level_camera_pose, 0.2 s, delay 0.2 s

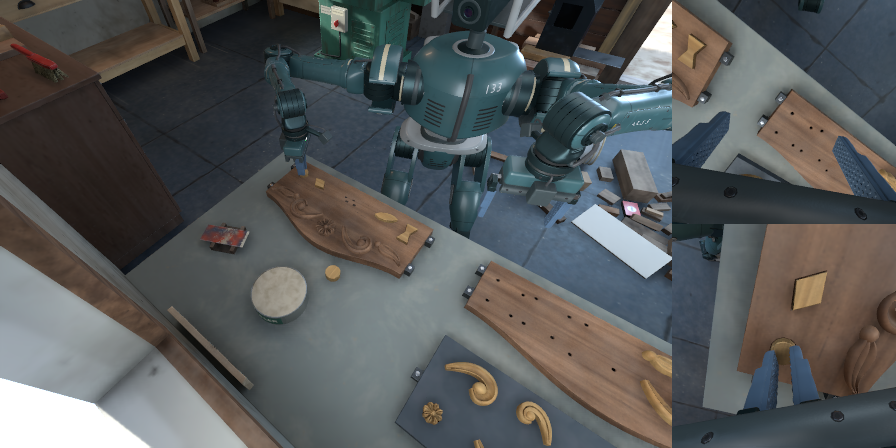R -119 649 699, 1 100 1, -15 1 -99, 14. L 326 496 392, 0 100 0, 97 0 -24, 110. Base. Camera 697, -3 79 61, 100 3 0
R470662425501600501485501401014 L581624348500600500597500476110 B500500500

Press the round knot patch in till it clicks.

R470666425501600501485501401000
